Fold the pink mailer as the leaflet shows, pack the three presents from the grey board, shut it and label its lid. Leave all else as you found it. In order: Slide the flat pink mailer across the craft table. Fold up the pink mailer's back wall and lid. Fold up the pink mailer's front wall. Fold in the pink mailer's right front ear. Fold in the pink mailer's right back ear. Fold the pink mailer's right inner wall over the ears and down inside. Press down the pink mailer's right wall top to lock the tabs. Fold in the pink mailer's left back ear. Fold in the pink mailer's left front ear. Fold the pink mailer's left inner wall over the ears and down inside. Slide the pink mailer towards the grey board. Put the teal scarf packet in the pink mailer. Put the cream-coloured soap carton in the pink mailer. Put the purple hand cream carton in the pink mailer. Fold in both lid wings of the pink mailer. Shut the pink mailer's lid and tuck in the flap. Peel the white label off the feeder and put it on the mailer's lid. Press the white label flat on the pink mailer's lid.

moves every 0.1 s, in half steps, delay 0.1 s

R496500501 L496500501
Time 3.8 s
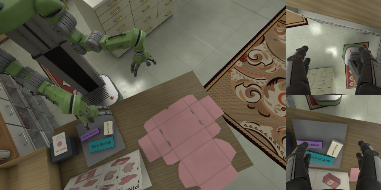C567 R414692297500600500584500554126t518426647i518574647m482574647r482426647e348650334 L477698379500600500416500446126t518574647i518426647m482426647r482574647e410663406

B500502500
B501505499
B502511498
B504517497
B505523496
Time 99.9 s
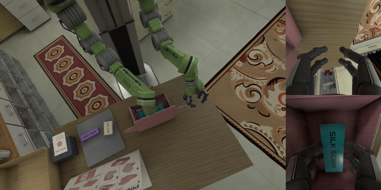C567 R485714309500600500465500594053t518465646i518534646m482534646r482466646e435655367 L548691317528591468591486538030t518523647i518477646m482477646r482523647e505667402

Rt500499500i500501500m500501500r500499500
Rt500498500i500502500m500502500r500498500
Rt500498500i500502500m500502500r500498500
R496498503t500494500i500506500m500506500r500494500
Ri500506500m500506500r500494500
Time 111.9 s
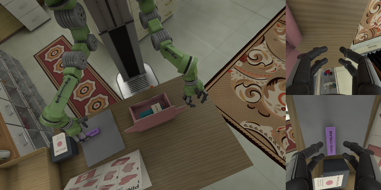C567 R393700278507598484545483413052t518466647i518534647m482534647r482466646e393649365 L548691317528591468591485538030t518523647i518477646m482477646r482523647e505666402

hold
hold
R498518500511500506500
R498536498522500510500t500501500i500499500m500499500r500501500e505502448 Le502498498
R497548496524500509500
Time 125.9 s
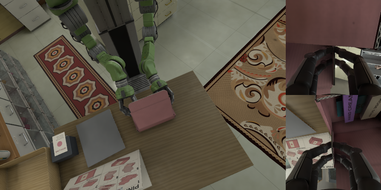C567 R463684302523559423597493524000t518492644i518504643m482506643r482494643e406682400 L512695315545518412588506546000t518507644i518495644m482493644r482506644e487695445

L499508504493504495500
L498502500
Ri500476485m500473483r500526483 L498502500
Rt500515492i500481489m500478487r500521487
R500500502498496502500t500506497i500492496m500491496r500509496
R498500502497492505500t500499500i500501500m500501500r500500501 Li500526484
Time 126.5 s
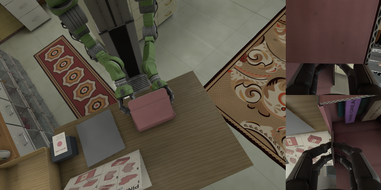C567 R462685303526555420596494527000t518491644i518504643m482506643r482494643e402685405 L512696315543512411590506544000t518507644i518495644m482494644r482506644e487697448

R497500505497492507500t500499500r500499500
R495500505497492507500r500501500
R497500505499492504500r500501499
R497500505498494502500t500498500i500503500m500503500r500498499
Rt500490501i500513502m500511502r500490501
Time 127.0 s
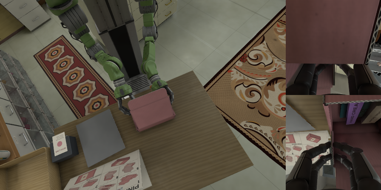C567 R462685303528554421594499533001t518489645i518506643m482508644r482491645e401686406 L512696315543512411590506544000t518507644i518495644m482494644r482506644e487697448

R498500502500500502500t500487501i500515502m500512502r500486501
R499498504t500488501i500512503m500511502r500488502
R497494507t500497501r500495501
R490484522t500500501i500505501m500505501r500497501
R482472539502502498500t500499501i500505501m500505501r500497501
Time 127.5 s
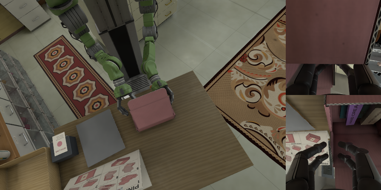C567 R462685304529555421594500534029t518475646i518520646m482520646r482478646e400686406 L512696315543512410590506544000t518507644i518495644m482493644r482506644e487697448

R465468536511512485500t500498500i500505500
R445472520524526470500
R436476499536538458500t500497500i500504500m500504500r500497500
R442480486541546453500t500498500i500502500m500503500
R457474478542550454500t500496500i500504500m500504500r500496500e525472452
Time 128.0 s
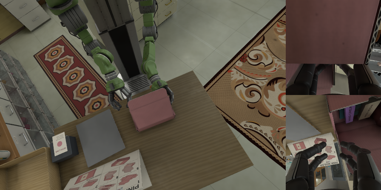C567 R453679310527560425596483521035t518474646i518525646m482525647r482475647e397682409 L512696315543512410590505544000t518507644i518495644m482493644r482506644e487697448

R473464477542554456500t500498500i500502500m500502500e536474429
R486452472542556458500t500496500i500504500m500504500r500496500e542468407
R495442468543558460500t500498500i500502500m500502500e544454399
R507432464542560467500t500496500i500504500m500505500r500496500e548428396 Lt500480488i500525485e500500500
R520422461541562471500t500498500i500502500m500502500r500498500
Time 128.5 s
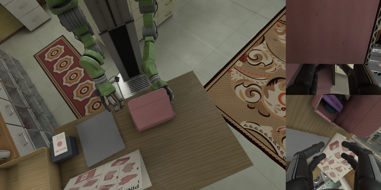C567 R445669303522577441575447459045t518469647i518530646m482530647r482470647e406673390 L512696315543512410590505544000t518507644i518495644m482493644r482506644e487697448

R545418462538558476500t500496500i500505500m500505500r500495500
R567418468533552481500t500498500i500502500m500502500r500498500e559386420 Le500504500
R588440481524536487500t500497500i500504500m500503500r500497500
R604466497515520493500i500502500m500502500r500498500
R610490520510508498500
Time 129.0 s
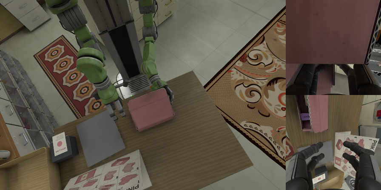C567 R458650294514590459535457417053t518466647i518534646m482534647r482466647e420646369 L512696315543512410590505544000t518507644i518494644m482493644r482506644e487697448

R611504534
R611514542502500500500
R608520545502500502500
R591526544
R568534543
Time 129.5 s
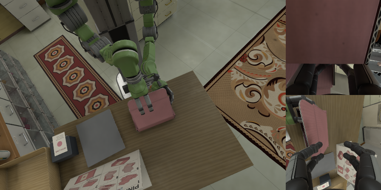C567 R486652302512593464532462413055t518464647i518535646m482535647r482464647e435638370 L512696315543512410590505544000t518507644i518494644m482493644r482506644e487697448

R530536545
R496538550497500496500
R483544544493500495500
R485554536493500497500
R492556518r500497500
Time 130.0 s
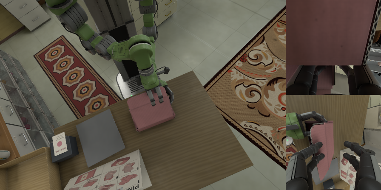C567 R494660313513592463531461414055t518464647i518535646m482535647r482467646e436647379 L512697315543512410590505543000t518507644i518494644m482493644r482506644e487698448

R496554503502500500500r500496500
R499538494t500496501
Rt500496501
R498508498t500496501r500496501
R496506501t500496501
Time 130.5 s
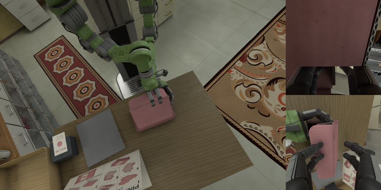C567 R494670315514591462531459414053t518466646i518535646m482536647r482465646e434653381 L512697315543512410590505544000t518507644i518494644m482493644r482506644e487698448

Rt500495501
Rr500496501
Lt500484491i500521488m500524486r500476486
Rt501495500r500496501 L498496502502504500500t500494497i500509496m500510496r500490496
L501496504504508497500t500501500i500499500m500500501r500500501
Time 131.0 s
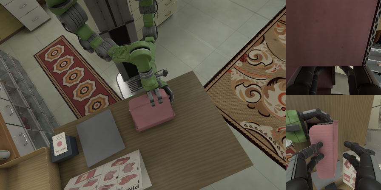C567 R493670316514591462531459414055t518465647i518535646m482536647r482465646e434653381 L512697315543512410590505544000t518507644i518494644m482493644r482506644e487698448

L503496504503512495500t500501500i500499500m500499500r500501500
L503496505503512493500t500499499i500500499m500501499r500499499
Rr500496501 L501496506501510496500t500499499i500500499m500501499r500499499
Ri500499500m500499500r500499501 L501500504502506498500t500502499i500497500m500498499r500502499
Rt499505499i500494499m500494499r500506499 L498500502t500511500i500487501m500490500r500513500
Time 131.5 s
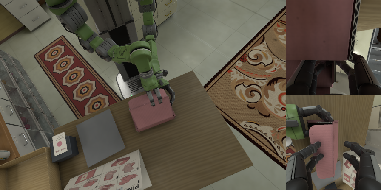C567 R493671316514591462531459414059t519461647i518535646m482536647r482463647e434654381 L513696316535512407593501536001t519510645i518492644m482491645r482508645e487696451

Rt499509499i500489498m500488498r500513498 Lt500514501i500483502m500486501r500516501
Rt499511498i500487497m500486497r500515497 L493500514500502500500t500510502i500488502m500488502r500512502
Rt500507499i500494499m500494499r500508499 L488498529500502498500t500504502m500494502
Rt500495502i500509502m500510502r500491502 L480494551502502498500m500498501r500502501
Rt500491502r500488502 L478490568502504498500t500501501i500498501m500498501r500502501
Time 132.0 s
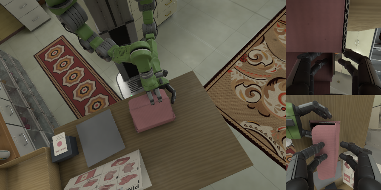C567 R493671316514591462531459414037t518471645i518524644m482523644r482476644e434654381 L512696319533512407594500534029t519523646i518478646m482478646r482522646e487696454

Rt500490503i500510502 L498486578512498498500i500498500
Rt500493501 L530482575525490501500t500502500i500498500m500498500r500502500
Rt500495501 L558484553539488508500
L569490526549492518500
L570494504554496523500r500501500
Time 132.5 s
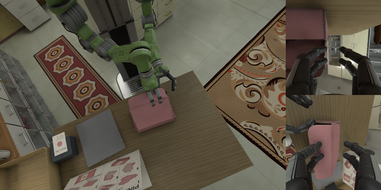C567 R493671316514591462531459414057t518463647i518535647m482535647r482465646e433654381 L516693336537528411593495537033t519524647i518476646m482476647r482524647e485689467

L568496475555502527500
Rt500499500 L559496461547506527500
L533494473526506517500
Rt500501500
hold
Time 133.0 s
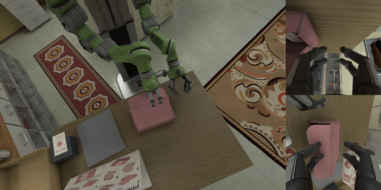C567 R494671315514591462531459414059t518460647i518535647m482536647r482465646e433654381 L531694332525566430594500534033t519525647i518475646m482475646r482525646e489680443

Rt500503500
Rt500503499
hold
L500502498
Rt500501500 L498502498
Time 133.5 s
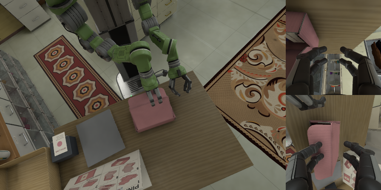C567 R493671316514591462531459414055t518464646i518535647m482536647r482465646e433654381 L531694332525567430594500534033t519525647i518475646m482475646r482525646e489680443

hold
L498498500
hold
hold
L512508479511506522500t500501500i500499500m500499500
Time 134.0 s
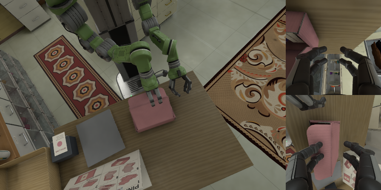C567 R493671316514591462531459414055t518465646i518535647m482536647r482465646e434654381 L531694332525567430594500534033t519525647i518475646m482475646r482525646e489680443

Rr500499501 L525514456521512543500r500501500e556472398
Rt500499501 L533514442525514552500
L530516440526516554500
Rt500499501 L526514441525516552500r500501500
Rt500499500 L518514441522514545500
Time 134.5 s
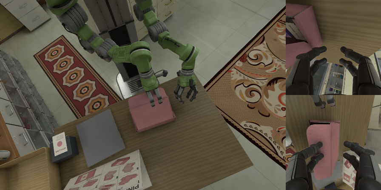C567 R493671315514591462531459414055t518465647i518535647m482536647r482464647e434654381 L536698321493581441592528527035t519526647i518475646m482475647r482525646e503671421

L510516441518510537500
R496502503500500500500 L508518439515508534500
L498520431512508528500
R498500500r500499500 L475524409508504517500
L444528399503502505500
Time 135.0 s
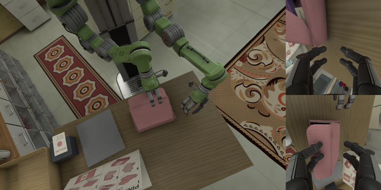C567 R493671316514591462531460414055t518465647i518535647m482536647r482464647e434654381 L539703305459581457580554525035t519526647i518474646m482475647r482526647e522655397

L414526412500500500500
L401520439
L408514470
Rt500501500m500499500r500501500 L429510494
L458506515
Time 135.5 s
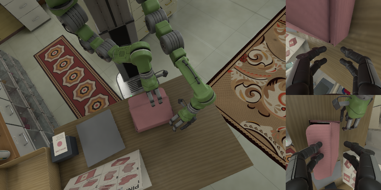C567 R493671315514592462531460414055t519464647i518535647m482536647r482464647e434654381 L520709286456580460579556525035t519526647i518474646m482475647r482526647e516651383

R498506502498500500500t500501500i500498500m500498500r500502500 L480502523
R497518505496502499500t500506499i500491498m500491498r500509498
R495532507493504497500t500512498i500482496m500482496r500518496 L495500507
R493542508493506497500t500520495i500472492m500472492r500527492
R495544503493506497500t500524493i500470489m500470489r500530489
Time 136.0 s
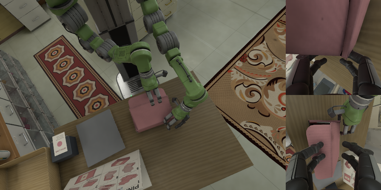C567 R493674316514591460530458414043t518469646i518528645m482528645r482472645e432657383 L515709289456580459579556525036t518526647i518474646m482475647r482526647e513655386

R497542496491504498500t500497502i500509503m500509503r500492503
R499530496t500489505i500520507m500519507
Rt500485506i500525508m500526508r500474509 L498502502
R500496498502500500500t500491502i500510502m500511502r500478507 L498500500500500500500i500499500
Rt500498501i500502500m500502500r500484505 Lt500498499
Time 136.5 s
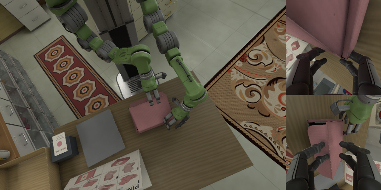C567 R492680317514588456527453416037t518471647i518524646m482524646r482481642e430663386 L515709289456580459579556525037t518527647i518475646m482475647r482526647e513655386

Rt500502500 Li500499500
Rt500504500i500499500r500498501
Rt500505499i500499500m500498500r500502500 Lt501499500
Rt500504499r500505500
Rt500503499r500506499
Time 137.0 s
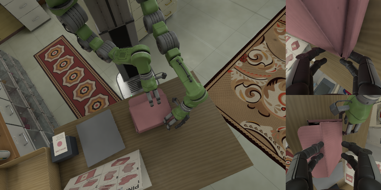C567 R492679317514589457527455415045t518468648i518529647m482529647r482463648e430662385 L515709289456580459579556524036t518526646i518474646m482475647r482526647e513655386

R500502500t500504499i500498500m500497500r500503499
R502516498496500499500t500504500i500497500r500507499 L497500505
R501532496491500498500t500504500i500496500m500497500r500506499 L495500507502498500500t500499500
R500540498487500495500r500509500e493522508 Le498510500
R497538505482500494500t500503499i500497499m500496499r500503499
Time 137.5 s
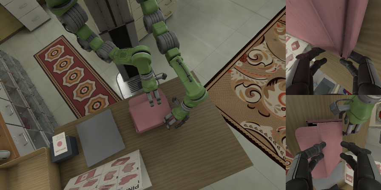C567 R493681316514588455527453416037t518474647i518527647m482526647r482465647e430664386 L515709289456580459579556524036t519526647i518474646m482475647r482526647e513655387

R495542515473500489500t500506498i500492498m500490497r500513498
R493548524462500485500
R493550526460500486500 Lt500499499
R495546524465498487500
R497532517487498495500
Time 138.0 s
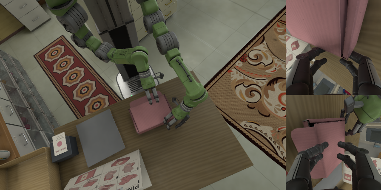C567 R491692321520574436523433429022t518481645i518518645m482516644r482463646e419678398 L515709289456580459579556525036t519527647i518474646m482475647r482526647e513656387

R498518511513500501500i500501500m500501501r500509500e507508492 Lt500498500e498500500
R499508506528500506500t500496502i500506502m500508503r500508502
R499504506535500509500t500494501i500508502m500509502r500505502
R497502507537500511500 Li500499501
R496504509537500511500t500495501i500503500r500501501
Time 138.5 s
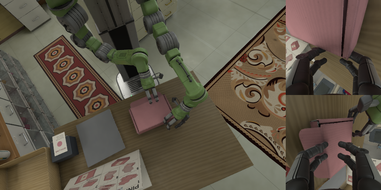C567 R490697324518581444525441423026t518480646i518522646m482521646r482476646e419678397 L515709289456580459579556525036t519526646i518474646m482475647r482526647e512656387

R496504509537500511500t500493501i500503500m500504500r500496500
R495506507537500511500t500497501
R495512505531500510500t500498500i500503500r500494500 Li500501499
R495520507520500506500 L498498502
R497522507511500502500i500501500 Lt499500501
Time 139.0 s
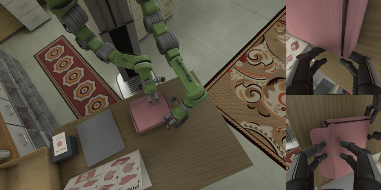C567 R489700326510595470529469409038t518472647i518526646m482527646r482474647e427667388 L514710289457580459579556525036t519525646i518473647m482475647r482526647e512656387

R497522505504500501500
R496518503r500500499
hold
Rr500501500
Rm500498501 Lt501500499
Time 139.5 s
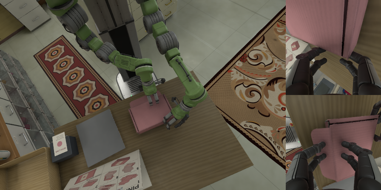C567 R489703327508597476529474408040t518473646i518529646m482529646r482472646e427667387 L514709290456580459579556525036t517526647i518474646m482475647r482526647e512656387

R498512502t500502500i500497500m500497500r500503500 L500496500
R498498502t500505499i500492499m500493499r500507498 L509476502
R498478502i500493499 L522452508t501499500r500499500
R497460505500498500500t500501499i500496499m500496499r500502499 L535434521498500498500
R494452509495498497500t500498501i500502501m500502501r500497501 L544432536497498495500t500499500i500501500m500501500
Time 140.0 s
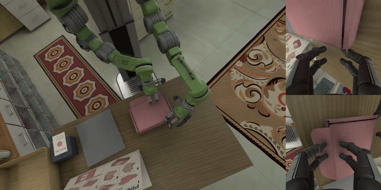C567 R489700327508597477529475408031t518476646i518523645m482523645r482478645e427666387 L518703290457580459579556525035t519526646i518474646m482475647r482526647e513654387

R489462515489496496500t500490501i500511501m500510501r500489502 L540448555494494481500
R484474520482496494500t500488501i500512501m500512501r500487501 L527468570489490468500
R483482524478494492500t500495500i500505500m500505500r500494500 L517484580485488458500t500499500i500501500m500502500r500498500
R481486525476494491500t500494500i500506500m500507500r500493500 L513486583482486453500t500495499i500506499m500507499r500493499
R481490525476494491500t500497500m500504500 L514486587481484449500t500499500i500501500m500501500r500499500
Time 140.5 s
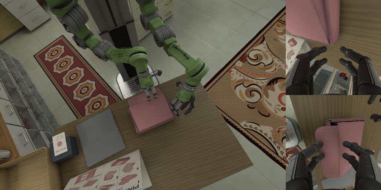C567 R487693330513593466531464412051t518466647i518533646m482533646r482467646e422667393 L526694304476583450587541527034t519525646i518475646m482476646r482525646e509660403

R482496522474494491500t500491500i500509500m500509500r500491500 L519484590481484447500
R486504521471496490500t500497500i500503500m500503500r500497500 L524484593481484447500t500501501i500499501r500502501
R488518521471498490500t500494500i500507500m500507500r500493500 L526484595479484447500
R490528519473498489500t500492500i500509500m500509500r500491500 L525484591480484451500
R493534516476500491500 L523486581480486455500
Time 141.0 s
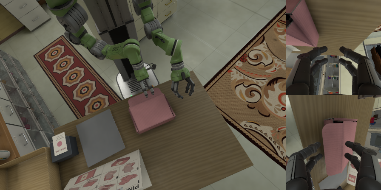C567 R483692335522581446530441425064t518460647i518539646m482540646r482460646e411678404 L533689327522573435593504536031t519523647i518477647m482477646r482524647e494676432

R496532511480502492500 L517488564484490464500
L509494535492494479500
R498506502
hold
hold
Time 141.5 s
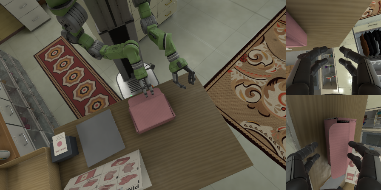C567 R483698337526571435527430434080t518452647i518548647m482548646r482452646e403685409 L538686340543558431589486544030t519523647i518477647m482477646r482523647e487682449

hold
hold
L497498505
Le501522496
L499498504
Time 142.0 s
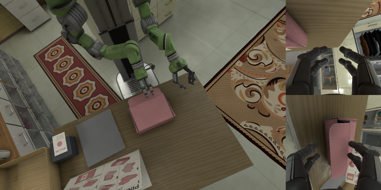C567 R483698337526572435527430434080t518452647i518548646m482548646r482452646e403685409 L538686340543558431589486544030t519523647i518477647m482477646r482523647e487682449

hold
hold
R505496483e507488494 Le497486507
R513494467
R517484456
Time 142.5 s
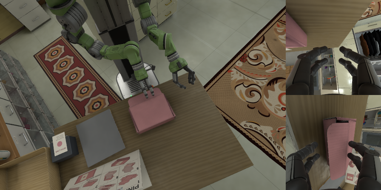C567 R483698335526572435527430434080t518452647i518548646m482548646r482452646e403684408 L538686340543558431589486544030t519523647i518477647m482477646r482523647e487683449

R517476456500498500500t500501500i500499500m500499500r500501500
R513458467500498500500 L498498500498500498500
R505448485 L495498503
R499442496502500502500 L489502506495500497500
R500440498505500503500 L483504508493500497500
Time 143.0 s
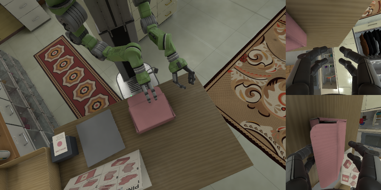C567 R487689326526572436528431433078t518453647i518547646m482547646r482453646e411680403 L538686340544557430589486544030t519523647i518477647m482477646r482523647e487682450

R504444491509500502500 L479508508491500496500
R506446482511500504500 L475510509489502494500
R509448476511500504500 L472514512486502493500
R511450473511500504500 L466514513482502494500
R510452471511500504500 L461518516482500492500
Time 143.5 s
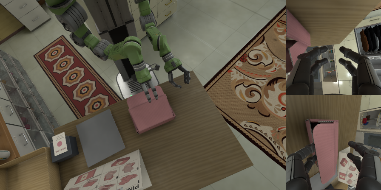C567 R489675322524578442530437428078t518453647i518547646m482547646r482453646e420670396 L532689342546547425588486545030t519523647i518477647m482477646r482523647e484684458

R510454469511500506500 L459518517480500490500
R510460471511500506500 L460516515480502490500
R509468476511500504500 L466514513484502493500
R505482485 L479508508491502496500
L491502504
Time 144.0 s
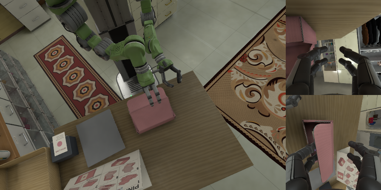C567 R492665315520585451532447422078t518453647i518547646m482547646r482453646e429657386 L522693346548532418588487546030t519523647i518477647m482477646r482523647e485687472

hold
R496498503
L496500499498500500500e500488502
L481502488490504500500
L462506475482508500500
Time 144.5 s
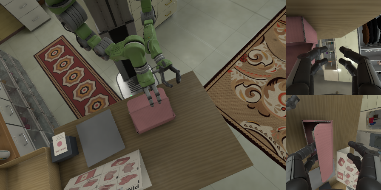C567 R492665315521584451532446422078t518453647i518547646m482547646r482453646e429656385 L522693345548530417588487546030t519523647i518477647m482477646r482523647e485687473

L446510464474510501500
L438510456470512502500
L440512447472512502500
L451512441476512501500m500501500r500499500
L481510437
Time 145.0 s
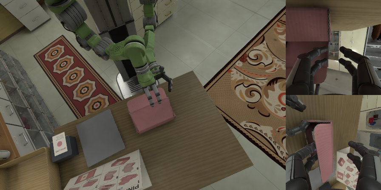C567 R492665315520584450532446422078t518453647i518547646m482547646r482453646e429656385 L509695335540512409591497540030t519523647i518477647m482477646r482523647e488693469

L509508437t500499500i500501500m500500501
L521504443m500501500r500499500
L521500453500500500500t500496500i500503500m500502500r500497500
L516498462t500497499i500504499m500504499r500495499
L512498469t500492497i500511496m500511496r500488496
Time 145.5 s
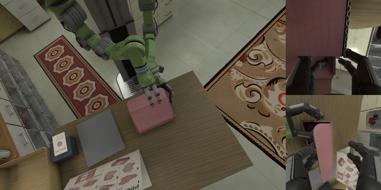C567 R492665315520584450532446422078t518453647i518547646m482547646r482453646e429656386 L510697318538507408593500538026t519521647i518479647m482478647r482521647e487696454

L506500482t500497500i500504500m500504500r500496500
L501500494t500495499i500506498m500506498r500493498
L498500500500498500500t500502502i500497502m500497502r500502502
Lt500497501i500502501m500502501r500497501
L496498503500498500500t500497501
